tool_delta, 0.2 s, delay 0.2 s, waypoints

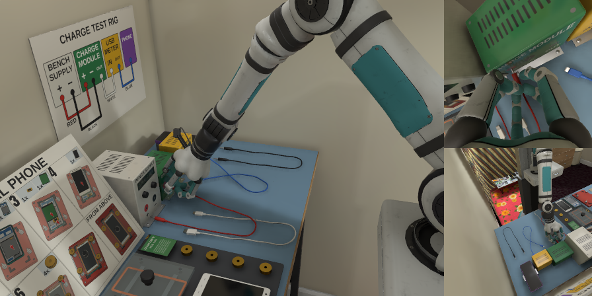R -155 606 849, -54 83 15, 80 56 -21, 4, tips 0 3 128, 17 -6 147, 9 11 133, -10 9 131, -18 -6 146. Base. Camera 647, -2 50 87, 100 4 0

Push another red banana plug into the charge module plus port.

R501492503504501502496t500502498i500500501m494494493r507496495l500500500 B501500500
